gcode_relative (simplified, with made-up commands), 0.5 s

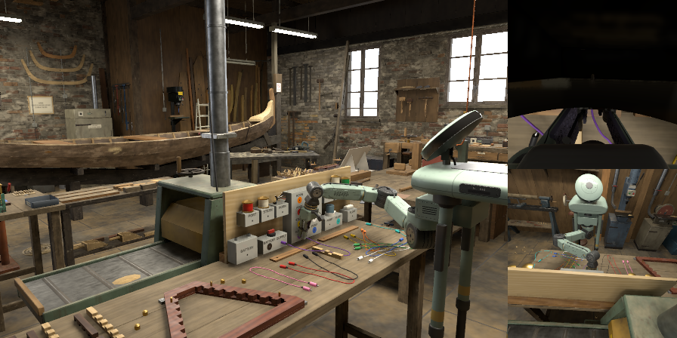R 795 68 56, 27 0 -96, 2 -100 0, 13. Base. Camera -393 1553 698, 71 -68 -16, -70 -72 -2

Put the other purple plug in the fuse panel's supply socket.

G91 G1 X-0.1 Y-0.6 Z0.1 A0.2 B0.3 C0.3 S28.0
